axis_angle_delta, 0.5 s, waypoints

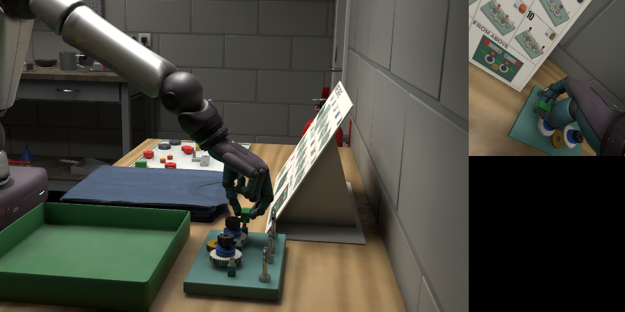R 649 -132 78, 0 0 -100, 100 -2 0, 12, tips 14 34 124, 24 61 125, 6 61 125, -10 42 56, -22 42 51. Base. Camera 735 -1097 412, -11 97 -24, 99 12 2

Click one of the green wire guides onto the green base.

position: -0.1 0.0 -0.7; rotation: 0.60 -0.32 -0.73 2.2; gripper: 0.0; thumb: 0.1 1.0 -0.3; index: -0.1 -0.5 -0.1; middle: 0.0 -0.4 -0.2; ring: 0.0 -0.1 0.1; little: 0.0 0.0 0.0
base: 0.0 0.0 0.0
